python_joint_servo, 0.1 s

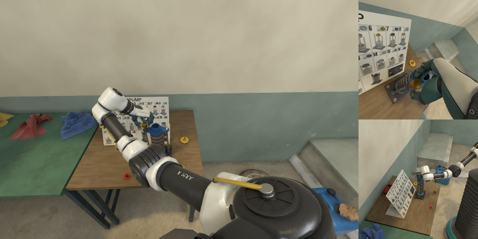R joints 54 -4 48 -41 -107 92, 592 -297 244, 0 0 -100, -16 -99 0, 33, tips 16 23 124, 24 71 125, 6 71 125, -10 40 66, -21 39 59. Torso joints 444. Base. Head -42 41. Camera 57 -59 756, 56 -50 -65, -67 -75 0
arm.servo_j([0.944, -0.075, 0.845, -0.710, -1.871, 1.609])
arm.gripper.move(0.033)
arm.move_thumb(0.016, 0.023, 0.124)
arm.move_index(0.024, 0.071, 0.125)
arm.move_middle(0.006, 0.071, 0.125)
arm.move_ring(-0.010, 0.040, 0.066)
arm.move_little(-0.021, 0.039, 0.059)
torso.move(0.444)
base.move(0.000, 0.000, 0.000)
head.move(-0.728, 0.709)

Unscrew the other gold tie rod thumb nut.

arm.servo_j([0.971, -0.072, 0.796, -0.699, -1.893, 1.675])
arm.move_thumb(0.015, 0.023, 0.124)
arm.move_index(0.024, 0.070, 0.125)
arm.move_middle(0.007, 0.070, 0.125)
